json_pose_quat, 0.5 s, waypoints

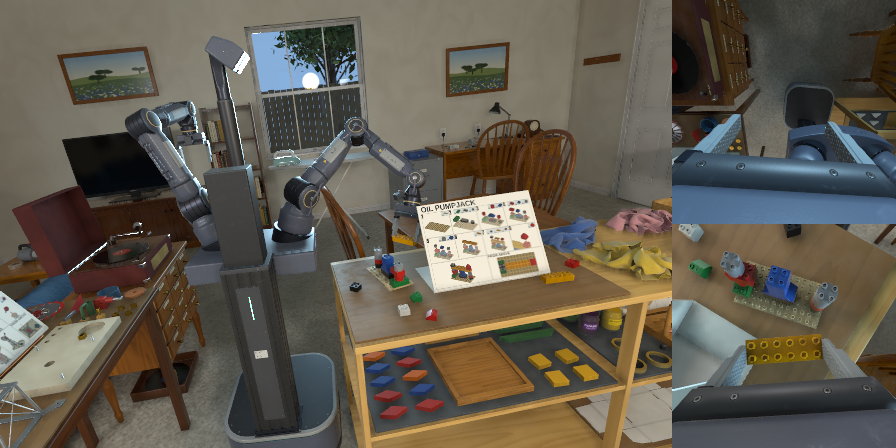R -15 -580 133, -26 29 -92, 75 66 0, 94. L 352 271 463, 0 0 -100, 0 -100 0, 110. Base. Camera -1300 -316 661, 94 0 -33, -4 -99 -11
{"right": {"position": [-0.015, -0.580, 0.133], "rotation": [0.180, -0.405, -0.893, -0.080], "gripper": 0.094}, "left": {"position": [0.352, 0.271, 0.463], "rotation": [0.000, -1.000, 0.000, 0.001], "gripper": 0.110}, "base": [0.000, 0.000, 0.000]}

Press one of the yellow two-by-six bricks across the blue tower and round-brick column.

{"right": {"position": [-0.040, -0.497, 0.140], "rotation": [0.160, -0.568, -0.799, -0.115], "gripper": 0.085}, "left": {"rotation": [-0.001, -1.000, 0.000, 0.001]}}
